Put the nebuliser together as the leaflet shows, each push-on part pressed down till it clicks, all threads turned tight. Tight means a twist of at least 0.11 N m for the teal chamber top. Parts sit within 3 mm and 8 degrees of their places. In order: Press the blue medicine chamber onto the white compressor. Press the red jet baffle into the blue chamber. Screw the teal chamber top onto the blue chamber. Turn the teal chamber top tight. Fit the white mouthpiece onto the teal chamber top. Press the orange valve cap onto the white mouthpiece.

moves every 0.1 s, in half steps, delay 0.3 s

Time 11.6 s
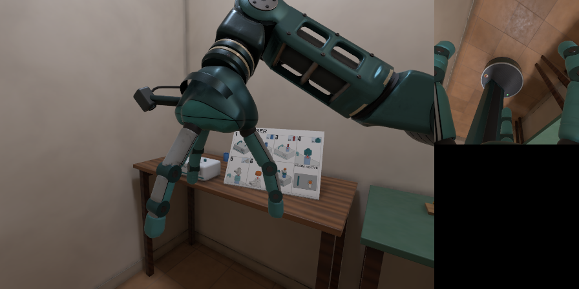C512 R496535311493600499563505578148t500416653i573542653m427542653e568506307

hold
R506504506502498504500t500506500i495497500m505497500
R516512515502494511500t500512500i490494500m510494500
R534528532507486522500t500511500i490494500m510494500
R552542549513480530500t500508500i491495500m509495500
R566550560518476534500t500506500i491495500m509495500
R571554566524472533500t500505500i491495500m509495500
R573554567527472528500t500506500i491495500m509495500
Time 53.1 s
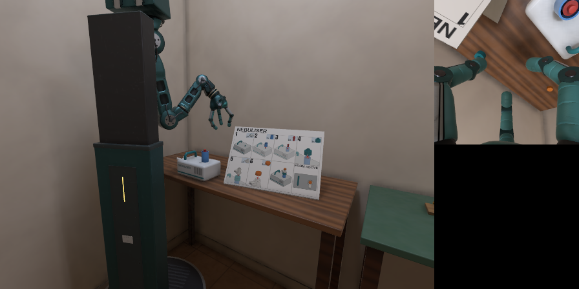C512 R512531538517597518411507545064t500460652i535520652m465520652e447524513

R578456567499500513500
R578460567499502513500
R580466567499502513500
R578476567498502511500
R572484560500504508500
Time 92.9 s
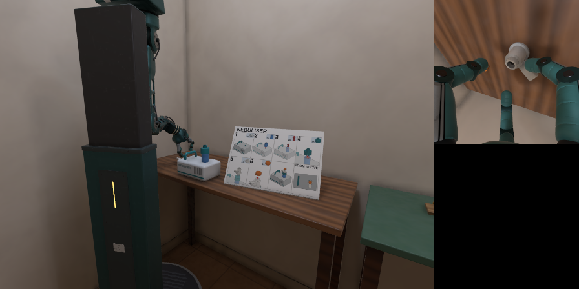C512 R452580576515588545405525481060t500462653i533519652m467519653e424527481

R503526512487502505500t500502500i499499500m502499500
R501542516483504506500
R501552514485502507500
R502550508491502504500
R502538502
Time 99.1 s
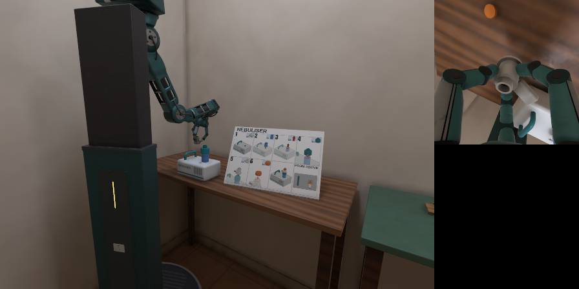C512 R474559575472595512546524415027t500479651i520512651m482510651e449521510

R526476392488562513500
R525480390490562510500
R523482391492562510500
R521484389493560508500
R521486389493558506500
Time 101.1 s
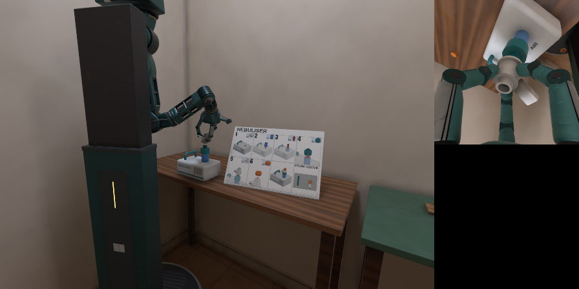C512 R487549516477591533437512423027t500479651i520512651m482510651e430527488

R500508500
R496506501
R495504503500500498500
R495504503499500496500
R495504503496500493500
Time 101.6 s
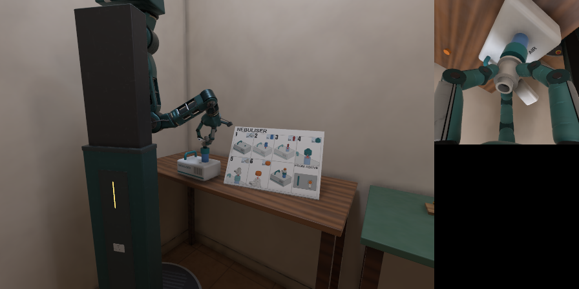C512 R488552516475592531441511420027t500479651i520512651m482510651e431527488

R495504503491500488500
R495504503488500484500t500524487i468483478m532483477
R495506503488500484500t500520490i472485483m528485482
R497506503491500488500i472485483m528485483
R498510500496500493500i472485482m528485482
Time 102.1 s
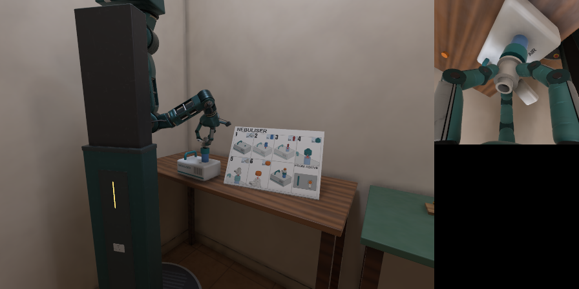C512 R487553517482594527442512420027t500479651i520512651m482510651e425527488

R500516500i472485482m528485482
R500520500i472485483m528485482
R500522500t500522488i470484481m530484480
R500530500t500526486i467483478m533482477
R500534500t500529483i465480474m536479472
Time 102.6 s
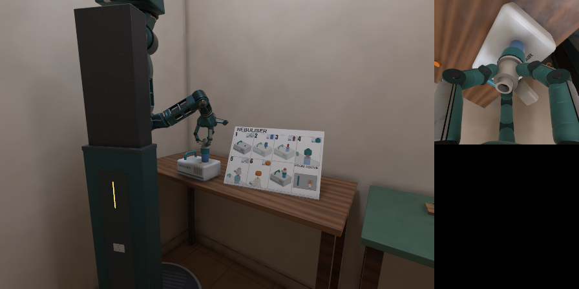C512 R486555517490597523443513419028t500478651i520512651m482511651e421527488

R500532500t500530482i464479473m537479470
R500528500497500503500i465480474m537479471
R500520502i465480475
R500508502
R500500500
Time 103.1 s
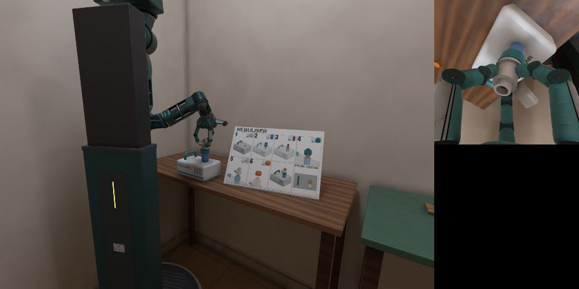C512 R486557517491597523443514419027t500478651i519511650m482510651e421527488

R500492500
R500492500
hold
hold
Rt500516492i480488489m521488488
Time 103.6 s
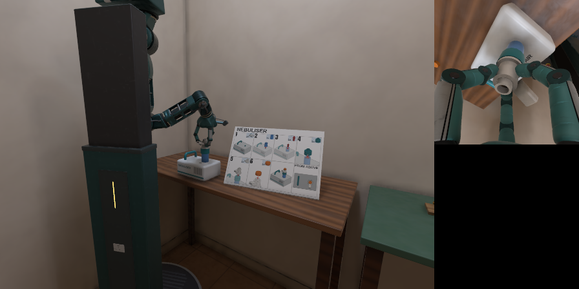C512 R486556517489597522443512419027t500478651i520511650m482510651e421528488

R500496500t500501500i499500500m501500500
Rt500499500i501500500m499500500
R500496500t500499500i501500500m499500500
R500484500t500499499i501500499m499500499
R500468500t500498499i501501499m499501499
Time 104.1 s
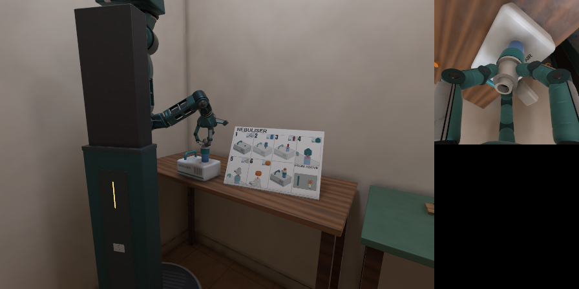C512 R486556517490597522443512419031t500476652i522513651m480511652e421527488

R499448504502496491500t500491500i507504500m491505499
R497436513504492481500t500492501i507504501m491505500
R489446541507484466500t500494501m493504501
R481470572513476454500i502501501
R473496594515472454500
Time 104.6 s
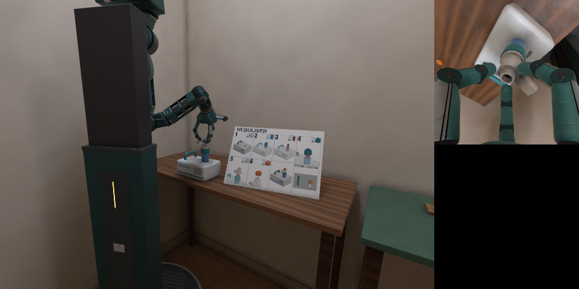C512 R487547517494597523445516418043t500470651i526515651m475514651e423527488

R471516602516474462500
R473534604517476474500
R475544602515478483500t500499500
R475550600512480487500
R473554600509482492500
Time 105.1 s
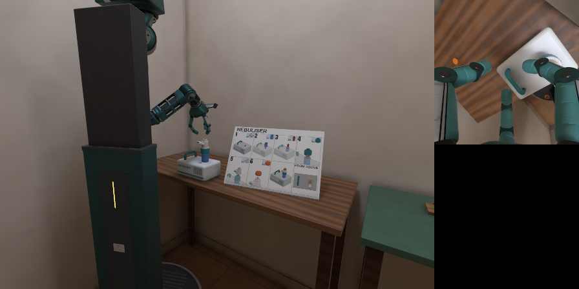C512 R482543539521591535473540412051t500467652i530517652m471517652e408526482

R472556598505482495500
R470558597503482497500
R469562593500484500500
R470566590494486501500
R470568590491488504500
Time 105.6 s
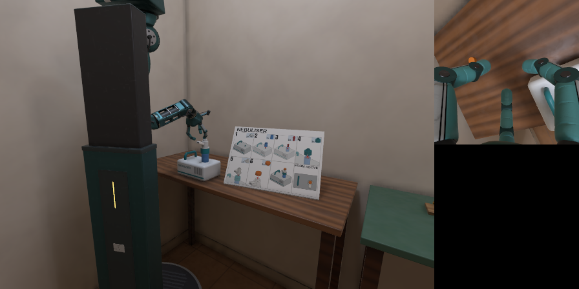C512 R475556565522587545492547412052t500466652i530517652m471517652e415526479

R469568591489488504500
R466570587487488505500
R465572585485488505500
R467572583481490506500
R469566576479492505500
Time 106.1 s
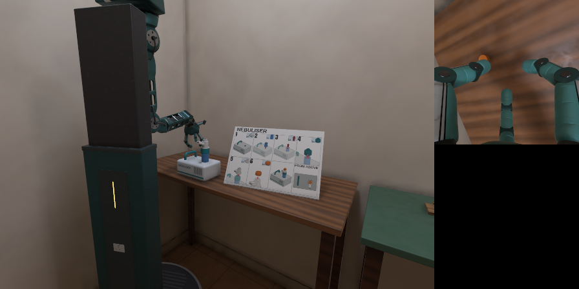C512 R467573589515590541502541409052t500466652i530517652m471517652e427527494

R477550556482494504500
R485532536490496502500
R491516516496498501500
hold
hold
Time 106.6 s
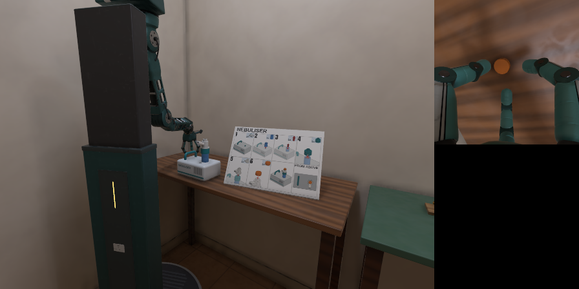C512 R460589607509596527507526404052t500466652i530517652m471517652e434523515

hold
R502502500495500503500t500502500i498499500m502499500
R502504502489500504500t500503500i495497499m505497499
R501508506481500506500t500514496i482490493m518489493
R502512508475500507500t500501500i498499500m502499500
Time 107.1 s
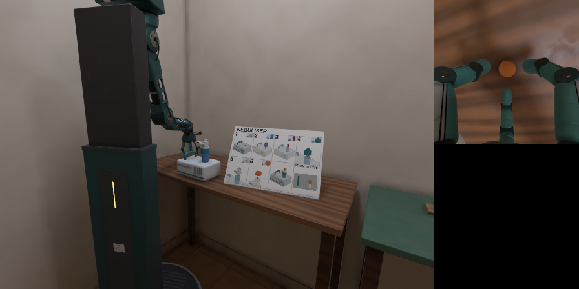C512 R459590608508596526507525403052t500466652i529517652m471517652e434522517

R502518510471500508500i505503502m495503502
R502522508473500508500t500494502
R501524506482500504500
R500522502492500502500
hold
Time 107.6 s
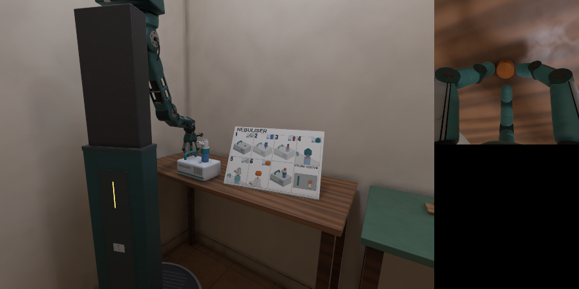C512 R459594609502600506507506400042t500470652i525514652m475514652e439514531

R500502498
R500500500500500500500
hold
hold
R500500500t500502500i498499500m502499500
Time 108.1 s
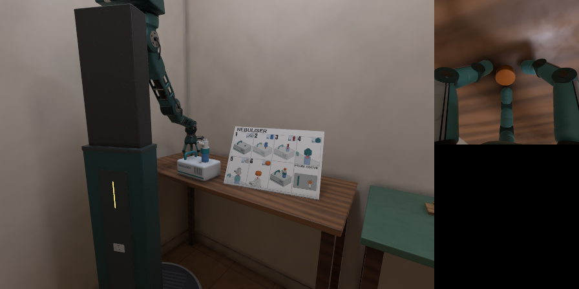C512 R459598609500600500506500400046t500469652i527516652m473516652e440511535

Rt500504500i496498500m504498500
Rt500504500m504498500
Rt500504500i496498500m504498500
Rt500504500i496498500m504498500
Rt500504500i496498500m504498500
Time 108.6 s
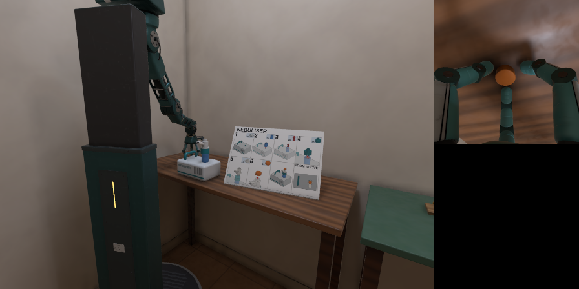C512 R459598609500600500506500400041t500471652i525514652m475514652e440511535

Rt500504500i496498500m504498500
Rt500504500i496498500m504498500
Rt500504500i496498500m502499500
Rt500499500i496498500m500500499
Rt500506497i492495496m510494495
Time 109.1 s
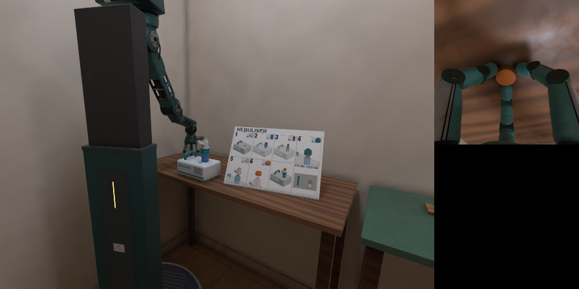C512 R459598609500600500506500400029t500477652i520511652m480511653e440511535

Rt500519490i477487486m525485485
Rt500525487i473484480m530483480
Ri474485482m528484482
R500498500
R500488500
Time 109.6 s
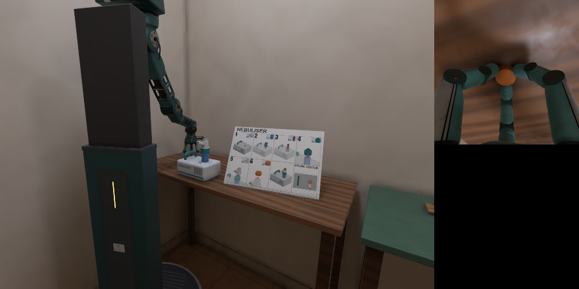C512 R459598609500600500506500400023t500479652i516509651m483510651e440511535

R500476500
R503458495502504500500
R506446489503506497500
R509450486503506497500t500525487i473484481m529482480
R508464488502504500500t500528484i470482477m532480476
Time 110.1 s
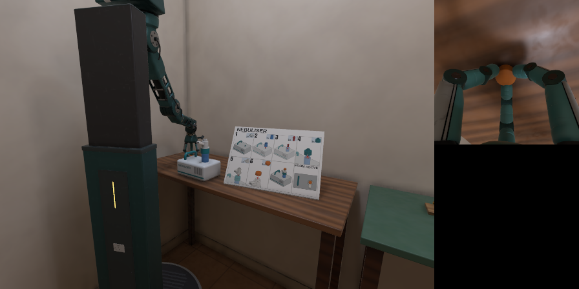C512 R459594609500600500506500400023t500479652i516509651m483510652e439514532

R505482495t500531482i467480473m535479472
Rt500526486i472483480m530482479
Rt500523488i475485483m527483482
Ri475485483m527483482
Ri475485483m527483482 B499500500
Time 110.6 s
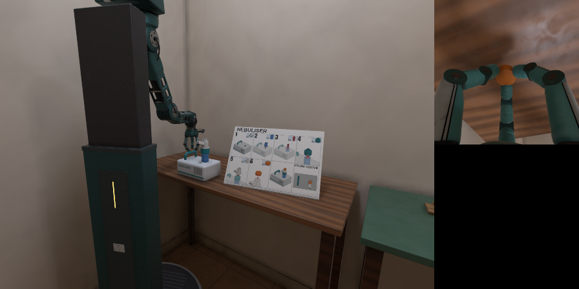C512 R461585607501600502503502400023t500479652i516509651m483510651e438517526

Ri475484483m527483482 B491500500
R500500498i475484483m526483482 B477500500
Ri475484483m526483482 B461500501
Rm526483482 B450500501
Ri475484482m526483482 B443500501
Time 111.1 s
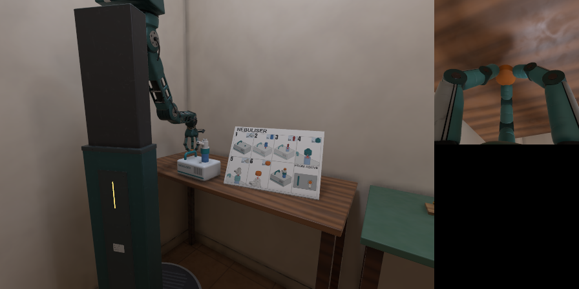C512 R460585605501600502503502400023t500479652i516509651m483510651e437517523

Ri475484482m526482482 B444500501
Ri475484483m526482483 B450500501
Ri475484483m526482483 B462500500
Ri475484483m526482482 B477500500
Ri475484483m526482482
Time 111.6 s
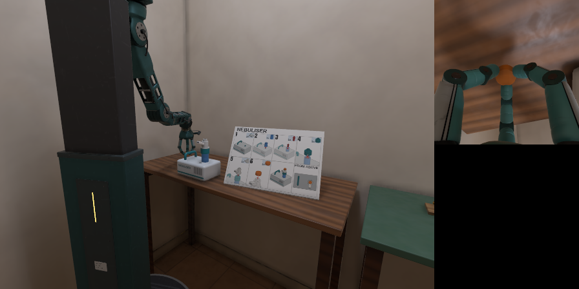C512 R453584577501600502503502400023t500479652i516509651m483510651e431517496

Ri475484483m526482482
Ri475484483m526482482
Ri475484483m526482482
Ri475484483m526482482
Ri475484483m526482482
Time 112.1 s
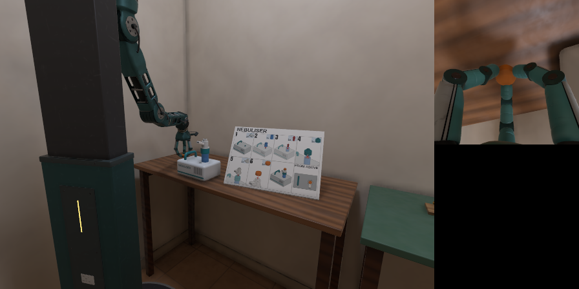C512 R452585571501600502503502400023t500479652i516509651m483510652e429517490

Ri475484483m526481482
Ri475484483m526481482
Ri476484483m526481482
Ri476484483m526481482
R500498498t500524487i476484483m526481482
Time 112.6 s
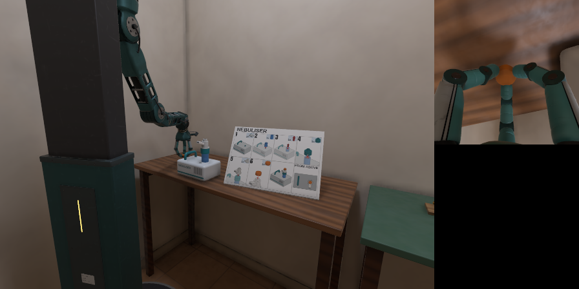C512 R452585570501600502503502400023t500479652i516509651m483510652e429517490

R506488489i476484483m526481482
R512474479502504500500i476483483m526481482
R525452464504508499500i476483483m526481482
R534434448503510497500t500525486i474482481m527480480
R542422438503510497500t500528484i471481477m531478476
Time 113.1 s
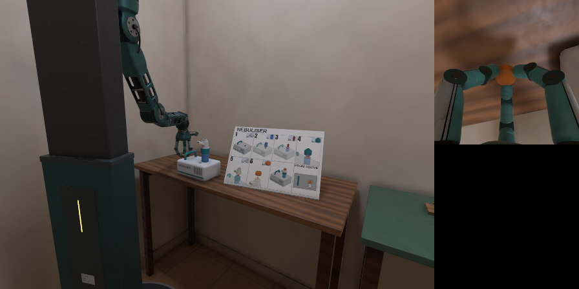C512 R453583569501600502503502400023t500479652i516509651m483510652e429518488

R543418432503512497500t500531481i468479473m534476472
R544418429503514497500t500532480i466478471m535476470
R546422429503514497500i466478472m535476471
R550426426503514497500i466478472m535476471
R551430424502516498500i466478472m535476471
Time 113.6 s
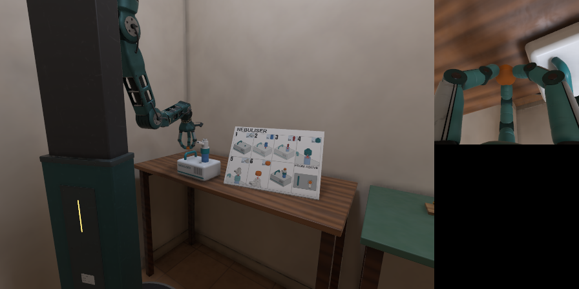C512 R462565555504600507493507400023t500479652i516509651m483510652e428523475

R552436417502516498500i466478472m535476471
R555444413503518495500i467478472m535476471
R554462409503518495500i467478472m535475471
R553478411503518495500i467478472m535475471
R542492430502514498500i467478472m534475471
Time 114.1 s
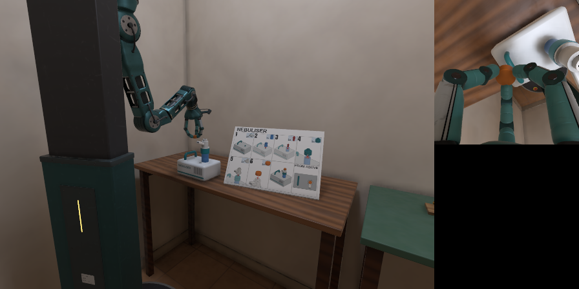C512 R475546535508599510480512403023t500479651i516509651m483510652e430525468

R529502453500510498500i467478472m534475471
R514502479500506498500t500531481i468479474m533476473
R505502493t500525486i475482482m526479480
Rt500524487i477483484m524480482
Ri477483484m524480482
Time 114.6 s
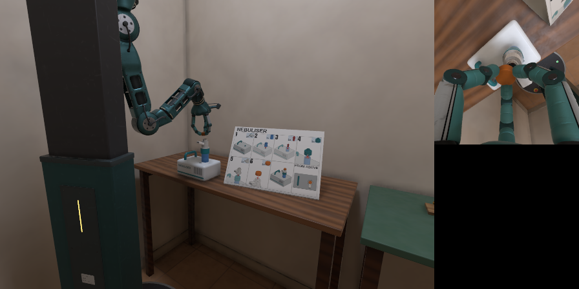C512 R486542517512599512468515406023t500479651i516509651m483510652e429526462

Ri477483484m525480482
R500506498i477483483m525480482
R500512498502500498500i477483483m524480482
R499516496i477483484m524480482
R499516496503500497500i477483484m524480482
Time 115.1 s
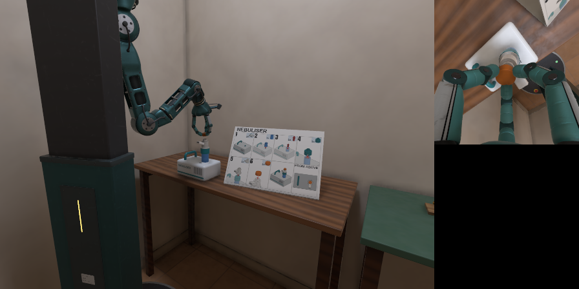C512 R486543516513598511468515407023t500479652i516509651m483510652e428526461

R498514498i477483484m524480482
R500512500i477483484m524480482
R502508502i477483484m524480483
R505504503i477483484m524480483
R505504505498500502500i477483484m524480482
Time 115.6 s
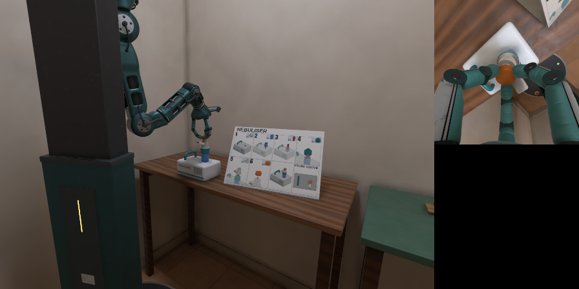C512 R486547516515598513468517407023t500479652i516509651m483510652e425527459

R505504505495500505500t500527484i473481480m528478478
R505504505490500510500t500530481i470479476m531476474
R505506503487500515500t500533479i467478472m534475470
R505506503487500515500i467478472m534475470
R502506502488500511500t500531481i469479475m533476473
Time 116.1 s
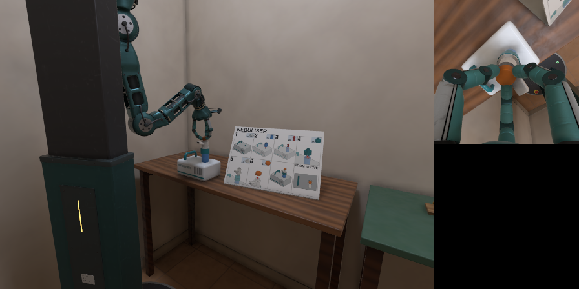C512 R486548516510599510467513406023t500480651i516509651m483510652e428526461

R500508500493500506500t500525486i475482482m526478480
R500512500i476482483m526479481
R500516500t500524487i477483484m524479482
R500518500t500527484i474481480m528478478
R500518500t500530482i470479477m531476475
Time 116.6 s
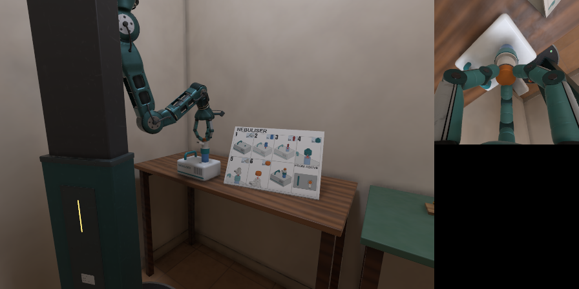C512 R487550517502600502467502406023t500480651i516509651m483510652e433525465

Rt500533479i468478473m534475471
R502508500i468478473m534475471
R502502500i468478473m534475471
R502496500t500531480i468478473m533475471
R500490500i468478473m534475471
